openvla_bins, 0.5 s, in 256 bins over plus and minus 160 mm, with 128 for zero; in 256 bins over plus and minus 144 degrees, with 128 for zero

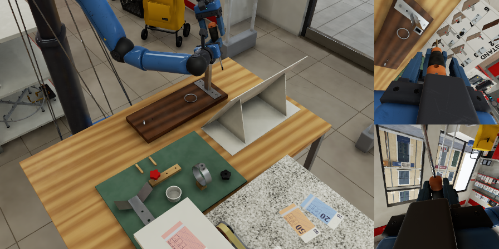R 115 -332 1403, 36 -54 76, -89 4 45, 29. L 107 -365 1390, 27 85 46, 89 -4 -46, 62. Base. Camera 1073, -1 -69 -72

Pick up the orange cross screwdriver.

128 128 128 128 128 128 0 128 128 128 128 128 128 37 128 128 128
